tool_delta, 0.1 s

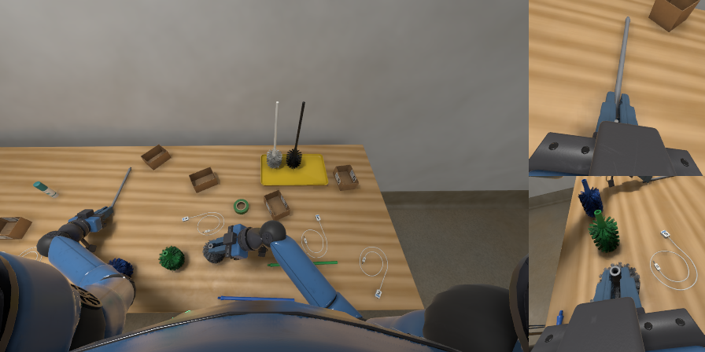R -163 706 209, -84 54 0, -1 0 100, 15. L -634 783 377, 1 61 79, 100 0 -1, 9. Base. Head 0 55. Camera 1641, 0 82 57, 100 0 0

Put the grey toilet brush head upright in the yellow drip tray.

R507500496500500500485 L507500495500500500491 B500500500 E499500
